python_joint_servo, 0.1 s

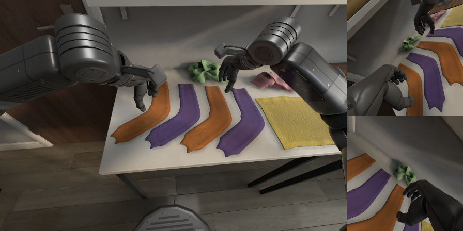R joints 80 49 -50 110 -125 94 -131, 553 -235 135, -1 0 -100, 100 -2 -1, 48, tips 15 17 124, 21 79 125, 4 81 125, -12 80 122, -28 82 109. L joints 99 33 -69 121 67 -89 58, 459 39 166, 0 0 -100, -90 44 0, 48, tips 15 -17 124, 21 -79 125, 4 -81 125, -12 -80 122, -27 -82 109. Torso joints 174. Base. Head -5 42. Camera 164 -8 467, 61 -6 -79, -9 -100 1
right.servo_j([1.389, 0.849, -0.873, 1.924, -2.186, 1.645, -2.294])
right.gripper.move(0.048)
right.move_thumb(0.015, 0.017, 0.124)
right.move_index(0.021, 0.079, 0.125)
right.move_middle(0.004, 0.081, 0.125)
right.move_ring(-0.012, 0.080, 0.122)
right.move_little(-0.028, 0.082, 0.109)
left.servo_j([1.729, 0.573, -1.205, 2.107, 1.175, -1.559, 1.011])
left.gripper.move(0.048)
left.move_thumb(0.015, -0.017, 0.124)
left.move_index(0.021, -0.079, 0.125)
left.move_middle(0.004, -0.081, 0.125)
left.move_ring(-0.012, -0.080, 0.122)
left.move_little(-0.027, -0.082, 0.109)
torso.move(0.174)
base.move(0.000, 0.000, 0.000)
head.move(-0.087, 0.732)

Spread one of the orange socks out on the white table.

right.servo_j([1.372, 0.835, -0.891, 1.867, -2.223, 1.594, -2.317])
right.gripper.move(0.050)
right.move_thumb(0.015, 0.014, 0.124)
right.move_index(0.021, 0.079, 0.126)
right.move_middle(0.004, 0.080, 0.125)
right.move_little(-0.028, 0.082, 0.110)
left.servo_j([1.694, 0.500, -1.233, 2.101, 1.141, -1.511, 0.971])
left.gripper.move(0.051)
left.move_thumb(0.015, -0.014, 0.124)
left.move_index(0.021, -0.080, 0.126)
left.move_middle(0.004, -0.080, 0.125)
left.move_little(-0.027, -0.082, 0.110)
